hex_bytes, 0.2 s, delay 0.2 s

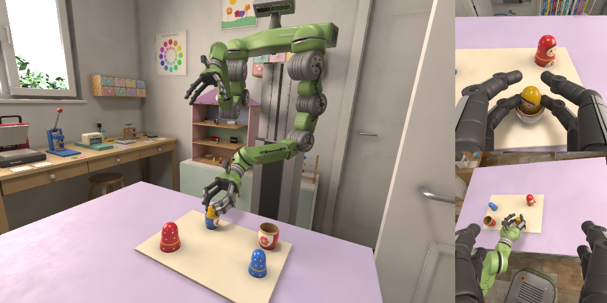R -85 -1 862, -14 75 -64, -92 14 37, 126, tips 18 -74 147, 18 74 147, -18 74 147, -18 -74 147. L -37 344 643, -47 47 -75, -84 1 54, 23, tips 18 20 147, 18 -19 147, -18 -19 146, -18 19 146. Base. Camera 426, 1 24 97, 100 -4 0

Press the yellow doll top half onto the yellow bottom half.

8008008008008008000008008008008008008008008008008008008007FC8008018008008009CB8008008008008008008007BC80B800843806800800800
